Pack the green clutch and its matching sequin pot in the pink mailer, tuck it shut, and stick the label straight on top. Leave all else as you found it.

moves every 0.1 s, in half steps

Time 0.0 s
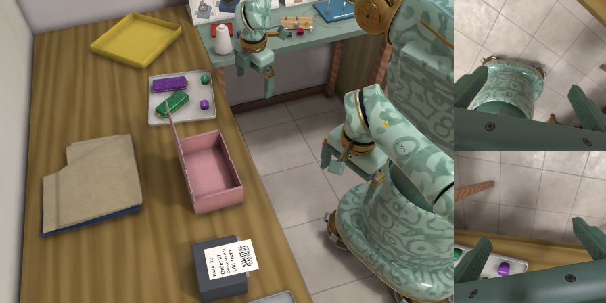C551 R508689464499600500561501421110e539576495 L556682372500600501439500579110e592623309

hold
hold
R500498500499504499500
R503498500499508499500e506510517
R504500498496512499500e509520531 L501498501
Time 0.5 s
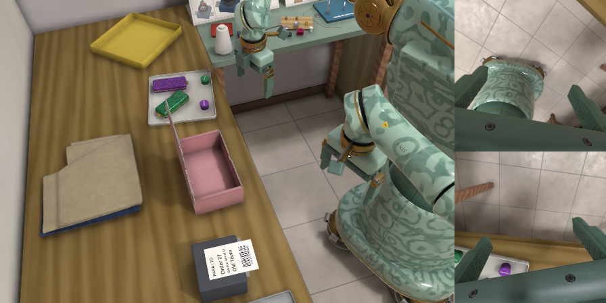C551 R508689464500600500559500419110e539577496 L556682372501600501439500579110e592624309

R506502497493516496500e511530538
R505502491493520493500e510538542
R508504486491522489500e510550548
R509504479490524488500e509560549
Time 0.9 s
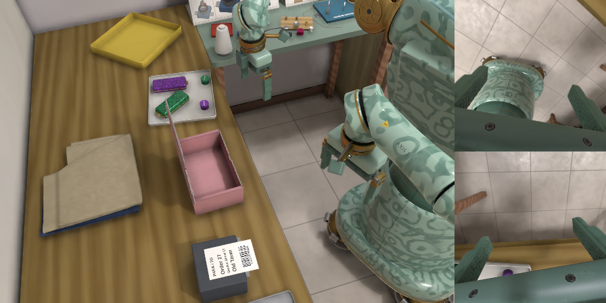C551 R510690462505600493544491411110e542584505 L556682372501600501439500579110e592623309

R512504473488524486500e507568548
R512504461490522485500e500580544
R511502453488518483500e493586534
R510498443490512482500e482590522
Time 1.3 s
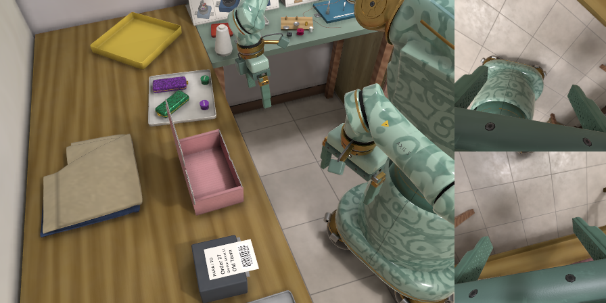C551 R512691453515597482529479407110e542600514 L556682372501600501439500579110e592623309

R508492436491508483500e472588506
R508486430495502485500e463588495
R504478429497498489500e456582480
R498470429501494493500e448568468
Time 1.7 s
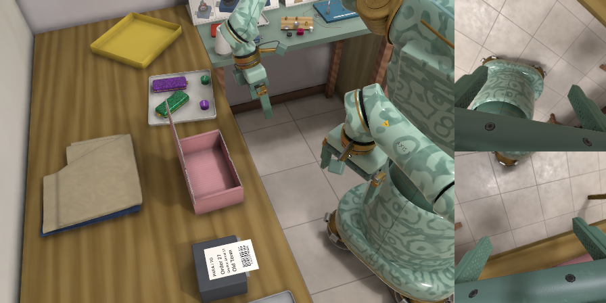C551 R513687438525595479525473407110e535619513 L556682372501600501439500579110e592623309

R494464431504490498500
R490458432506486503500e439542445
R487452438509486508500e442522439
R483446442509486514500
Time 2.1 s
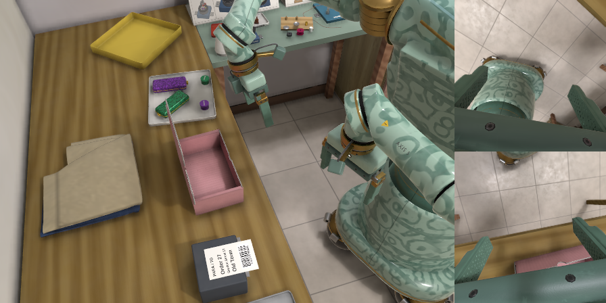C551 R511678425524596487535479409110e522627502 L556682372501600500439500579110e591623309

R482444450510486518500
R482444455512488519500e457488438
R481446462511490521500e466474446
R482450467508492521500
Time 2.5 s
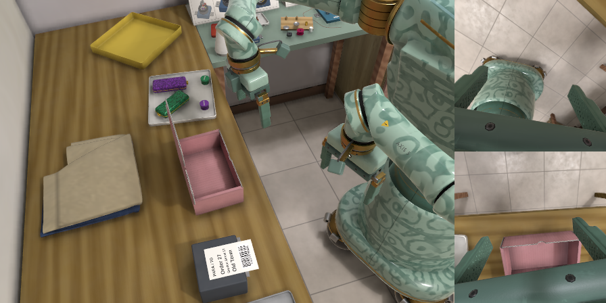C551 R507668416513599495543490411110e513625489 L556682372501600501439500579110e592623310

R484456474508494518500
R487464479505494515500
R491472486503496511500
R496482493503498508500
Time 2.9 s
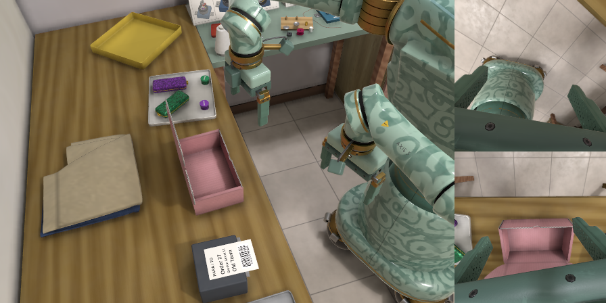C551 R504660412501600500548499412110e510621482 L556682372501600501439500579110e592623309

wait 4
R503498500
hold
hold
R501498501
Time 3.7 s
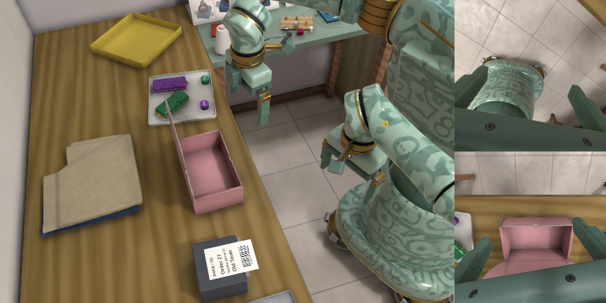C551 R504660411500600500548500412110e509620482 L556682372501600501439500579110e592623309

B501497493
B503491479
B506483462
B508476447
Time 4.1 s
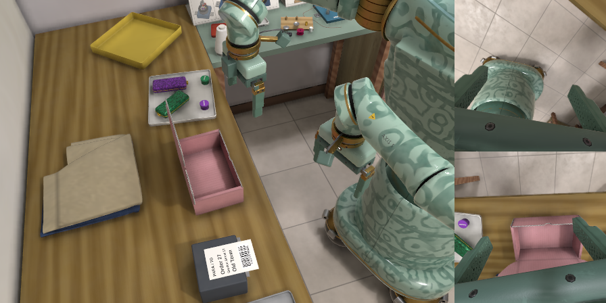C551 R501659421500600501543501410110e510620491 L550682379500600501443500582110e582623315

B510471436
B510468431
B510469431
B509471436
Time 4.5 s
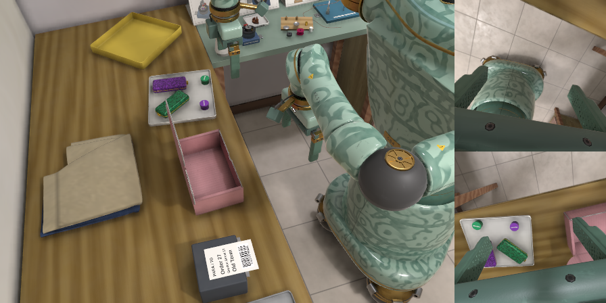C551 R492660457500600500525500403110e515620524 L532682406501600500460500592110e552623337

B508476446
B506482461
B503490478
hold
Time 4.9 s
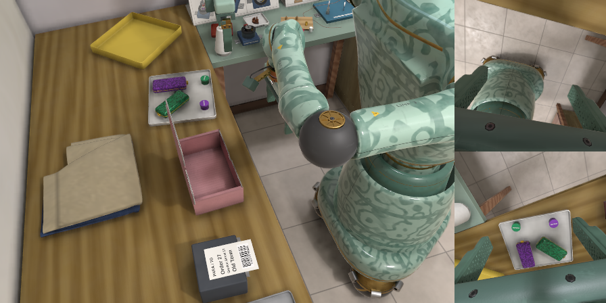C551 R490660480500600500513500401110e521620544 L524682425501600500471500596110e535623354

hold
hold
L500500500
hold
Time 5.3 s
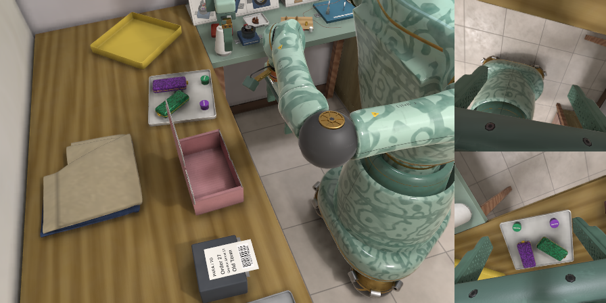C551 R491660480500600500513500401110e521620544 L524682425501600500472500596110e535623353

hold
hold
R491506497500494500500 L498496490502506504500
R477516495500486500470 L492494476502512510500
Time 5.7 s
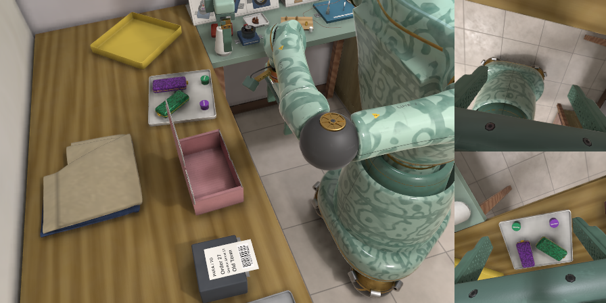C551 R489660480500600500516500401109e521621543 L524682423499600501474499597110e535624352

R459530488500476500500 L486488454503518517500
R444540486500468500500 L481484438503524520460
R437544485500466500500 L480482428503528523460
R437544485499464501500 L480482428502528524460
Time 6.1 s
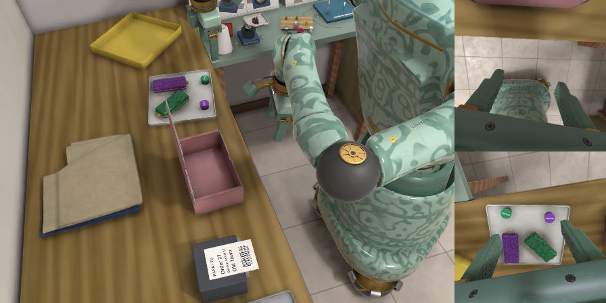C551 R479668478501600500534500406080e516626538 L520679412487599505490494599070e540625339

R437544485500464503500 L480480431504528525470e547530421
R436544486500464503500 L481480433503528523500
R434544485501464501500 L480482431503528523500
R433544484500464503500 L478482433503528523500
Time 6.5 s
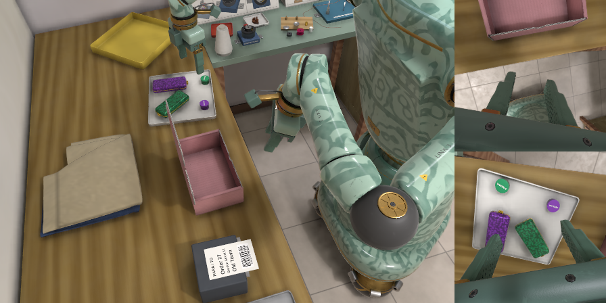C551 R464679475501600500560500420080e511633530 L515675396470594513514491599040e551632322

R436542483500466503500 L481482433503528523500
R442540486499468501500 L481480433504528525500
R454532490500474500500 L481480433504528525500
R469520492500482503500 L482480431503528523500
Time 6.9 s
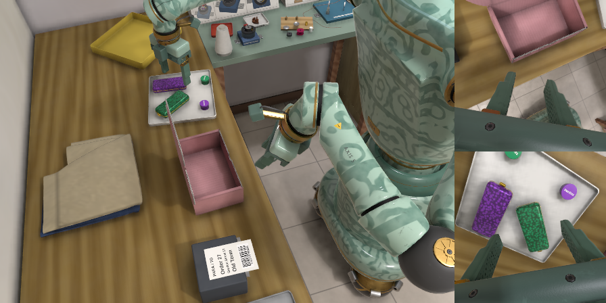C551 R453687472501600500575499434080e507639520 L511671382458587524536492593040e567638309

R484508496 L484478433503528523500
L483478434505528524500
L483480437505528524500
L486482440503526523500
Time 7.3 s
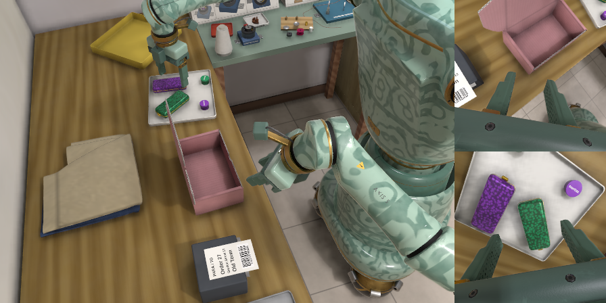C551 R452687472500600500577500436080e506640519 L507667368450579536554496584040e584641301

L487484452502522518500
L492488468502516513500
L495494485
L500498494500502503500
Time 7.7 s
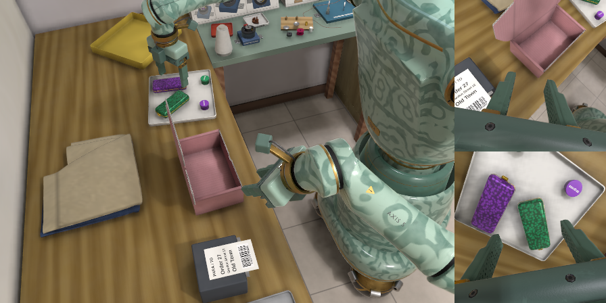C551 R452687472500600500577500436080e506640519 L505665362448574542562500578040e591641299

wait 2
L501498501
hold
L503498503
L503498503
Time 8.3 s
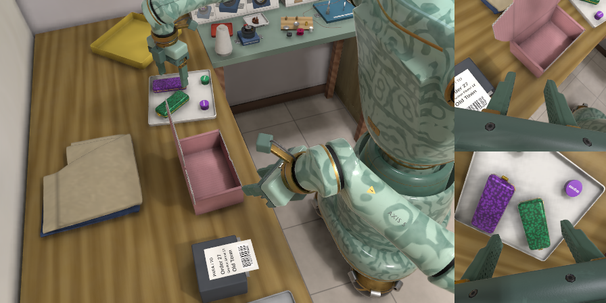C551 R452687472500600500577500436080e506640519 L506665362448574542562500578040e592641299

hold
hold
R497514492500500500495
R491530483
R486548474501500499495
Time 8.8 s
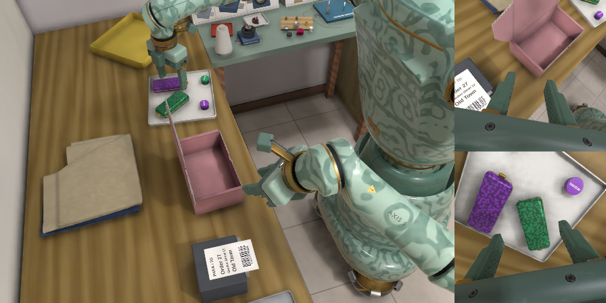C551 R451690470500600500577500436075e506642517 L506665362448574542562500578040e592641299

R484558474
R489560479500500500494
R495558490
R500546497
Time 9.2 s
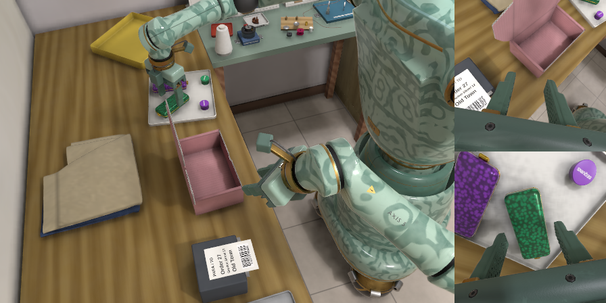C551 R448703466501600501577500436064e505648510 L506665362448574542562500578040e592641299

R500534500499500501495
R500518500
R500506500500500500495
hold
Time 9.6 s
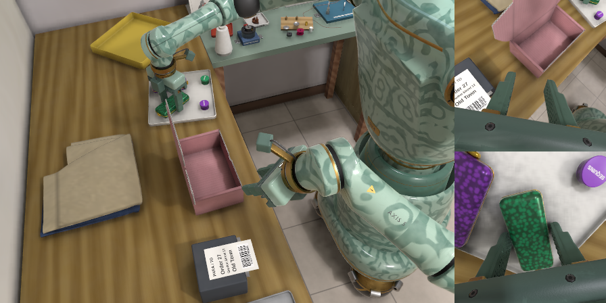C551 R448708466501600500577499436054e506650509 L506665362448574542562500578040e592641299

R501500501501500501495
R501498501
R501498501500500500495
R501498499
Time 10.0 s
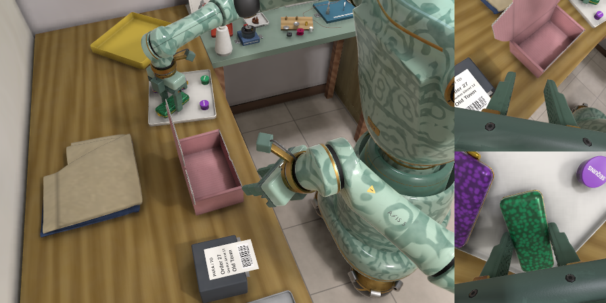C551 R448708466500600501577500436047e506650509 L506665362448574542562500578040e592641299

R501494499500500500495
R501476499
R506454497499498501495 L501498501
R526440478499490501500
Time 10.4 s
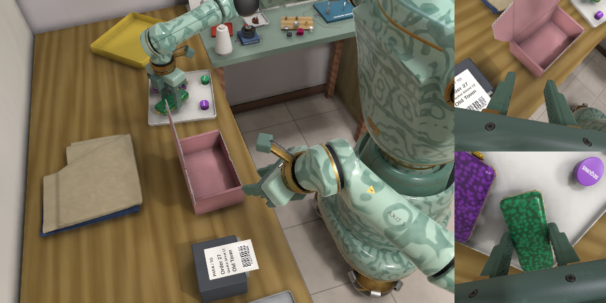C551 R449703466500600500577500436047e505648510 L506665362448574542562500578040e592641299

R551442457500480503500
R568454440502472504500
R574464433502464504500
R572462430502460504500
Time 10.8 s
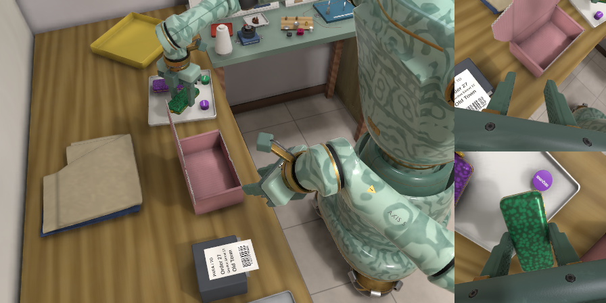C551 R459695456497600501586503448047e505645512 L506665362448574542562500578040e592641299

R563454427502460504500
R557456422502462504500
R550462415502462504500e486492445
R544474410500460506500
